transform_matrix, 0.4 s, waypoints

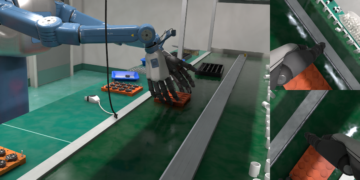R 1050 -95 845, 22 77 -60, 28 -64 -72, 24, tips 98 125 123, 43 165 166, 8 175 177, -27 164 169, -61 140 145. L 1056 -24 840, 46 -76 -46, -54 -65 53, 25, tips 97 -124 123, 43 -165 166, 8 -176 176, -26 -165 168, -60 -138 146. Camera 1416 -1419 1196, -37 88 -28, 91 40 5
right matrix: 0.935 0.276 0.221 1.050 0.005 -0.637 0.771 -0.095 0.354 -0.720 -0.597 0.845; gripper: 0.024; thumb: 0.098 0.125 0.123; index: 0.043 0.165 0.166; middle: 0.008 0.175 0.177; ring: -0.027 0.164 0.169; little: -0.061 0.140 0.145
left matrix: 0.704 -0.541 0.460 1.056 -0.001 -0.649 -0.761 -0.024 0.710 0.535 -0.457 0.840; gripper: 0.025; thumb: 0.097 -0.124 0.123; index: 0.043 -0.165 0.166; middle: 0.008 -0.176 0.176; ring: -0.026 -0.165 0.168; little: -0.060 -0.138 0.146

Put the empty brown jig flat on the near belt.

right matrix: 0.931 0.286 0.226 1.051 -0.014 -0.593 0.805 -0.080 0.364 -0.753 -0.548 0.845; gripper: 0.009; middle: 0.008 0.161 0.181; ring: -0.024 0.148 0.175; little: -0.061 0.139 0.146
left matrix: 0.706 -0.542 0.456 1.054 0.039 -0.614 -0.789 -0.040 0.707 0.574 -0.412 0.840; thumb: 0.097 -0.125 0.123; ring: -0.026 -0.142 0.176; little: -0.059 -0.135 0.147
